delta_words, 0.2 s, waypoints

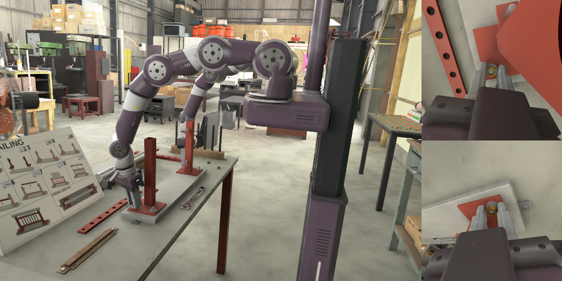R -96 480 1438, 3 96 -28, 51 22 83, 23. L -239 480 987, 15 96 23, 78 3 -63, 22. Base. Camera 527, 1 24 97, 100 -5 0

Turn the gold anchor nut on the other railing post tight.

R right 0 tipaway 0 open 10 L right 0 tipaway 0 open 10 B500500500
